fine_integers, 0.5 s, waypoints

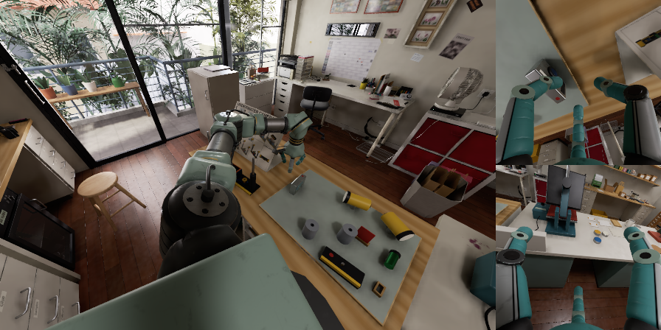R 272 -543 279, 95 10 -29, 2 -97 -25, 142, tips 0 -82 147, 71 41 147, -71 41 147. L 494 552 133, 10 10 -99, -37 93 6, 56, tips 0 36 147, 32 -18 147, -31 -18 146. Base. Head 66 41. Camera 58 77 667, 30 69 -66, 92 -40 0
27179,-54332,27939,-23550,1975,-17184,14210,0,-8181,14668,7070,4080,14674,-7071,4081,14674,49373,55235,13311,-5574,29690,1238,5586,0,3573,14686,3158,-1803,14696,-3093,-1783,14643,0,0,0,11580,7204

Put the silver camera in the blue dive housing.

27175,-54372,27923,-23538,1987,-17179,14210,0,-8180,14669,7068,4079,14675,-7068,4079,14675,51403,48027,11211,-6117,30846,25,5584,0,3582,14684,3251,-1829,14751,-3098,-1794,14637,-3,-7,0,11578,7204
